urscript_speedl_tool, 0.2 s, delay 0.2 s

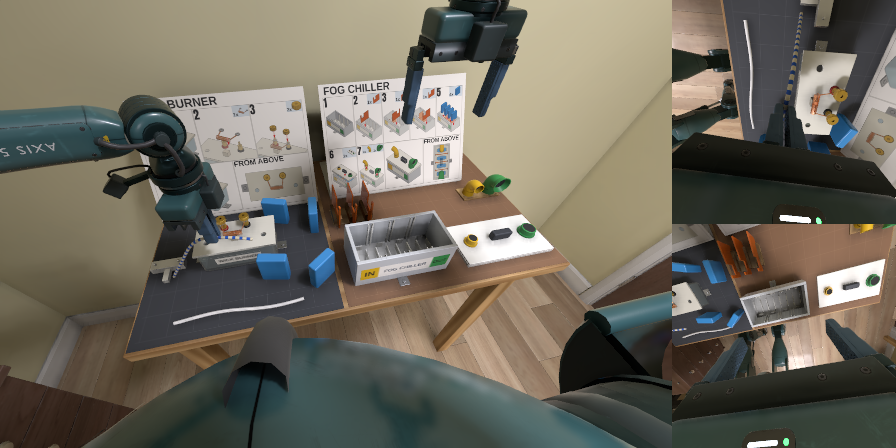R 166 180 395, 0 100 -1, 98 0 21, 110. L -228 370 309, 0 100 -1, -5 1 100, 5. Base. Camera 525, 0 74 67, 100 0 0

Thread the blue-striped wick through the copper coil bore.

speedl(in_tool([0.000, 0.000, 0.000, 0.00, 0.00, 0.00]), a=5) # right
rq_move(0) # right
speedl(in_tool([0.153, 0.078, 0.013, 0.01, -0.02, 0.05]), a=5) # left
rq_move(255) # left
set_base([0.000, 0.000, 0.00])
